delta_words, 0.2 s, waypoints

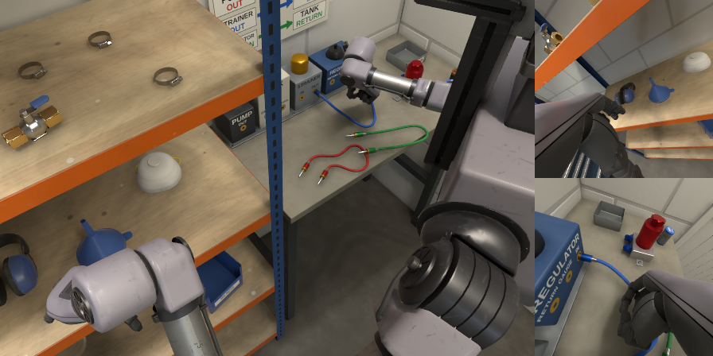R 243 944 1084, -39 92 8, 90 36 27, 0, tips 15 43 108, 21 52 109, 5 43 72, -11 40 64, -27 38 58. L -276 649 272, 0 100 0, 89 0 -46, 96, tips 15 12 123, 26 -105 124, 5 -106 125, -16 -106 122, -40 -102 103. Base. Camera 996, -3 78 63, 100 4 0

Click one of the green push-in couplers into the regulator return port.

R right 4 up 6 near 17 tipaway 2 ccw 8 tipright 2 open 5t500486502i501511501m500500502r500500502l500500501 L right 0 B500500500
